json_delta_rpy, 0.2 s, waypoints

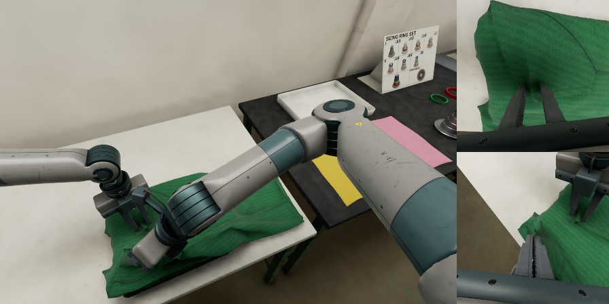R 298 210 186, -6 59 -81, 84 -41 -36, 3. L 430 268 76, -11 -8 -99, 58 -82 0, 28. Base. Head 0 48. Camera 134 2 737, 67 0 -75, 0 -100 0

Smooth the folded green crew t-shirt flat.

{"right": {"position": {"x": 0.2, "y": 0.2, "z": -0.1}, "rotation": {"roll": 0.0, "pitch": 0.1, "yaw": 0.0}, "grip": 0.01}, "left": {"position": {"x": -0.1, "y": 0.8, "z": -2.0}, "rotation": {"roll": 0.0, "pitch": 0.1, "yaw": 0.0}, "grip": 0.18}, "base": {"forward": -0.1, "left": 0.1, "turn_left": 0.0}}
